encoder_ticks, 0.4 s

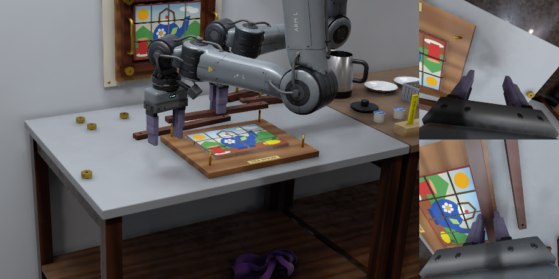R joints -2 16 -53 109 62 -99 122, 291 -94 82, 0 1 -100, 77 -64 -1, 23. L joints -17 5 -14 115 10 -97 -23, 321 190 93, 0 0 -100, 48 88 0, 64. Torso joints 537. Base. Camera -310 1622 707, 32 -87 -37, -93 -35 3
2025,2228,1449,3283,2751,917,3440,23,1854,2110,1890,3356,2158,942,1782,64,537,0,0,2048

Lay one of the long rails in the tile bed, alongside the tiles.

2023,2227,1450,3282,2751,920,3438,0,1938,2052,2092,3260,2144,944,1640,64,537,0,0,2048
